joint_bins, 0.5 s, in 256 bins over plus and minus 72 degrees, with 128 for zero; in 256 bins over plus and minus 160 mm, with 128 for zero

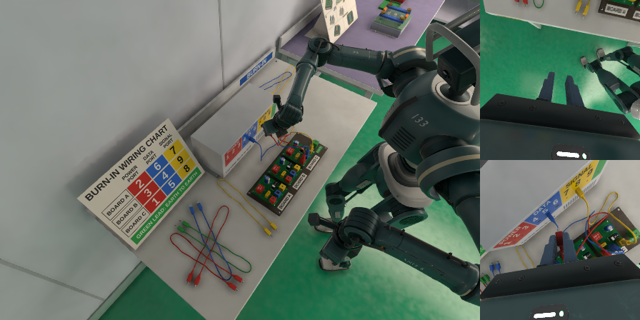R joints 93 17 -100 88 -107 100 -48, 515 -112 217, 22 -40 -89, -88 -47 -1, 13. L joints -26 104 31 115 104 -83 -7, 382 374 290, 7 -5 -100, -64 -77 -1, 22. Torso joints 476. Base. Camera 626 606 1055, 0 -57 -82, -100 -2 1

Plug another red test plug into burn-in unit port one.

116 92 113 77 106 101 92 0 128 128 128 128 128 128 128 52 128 128 128 128
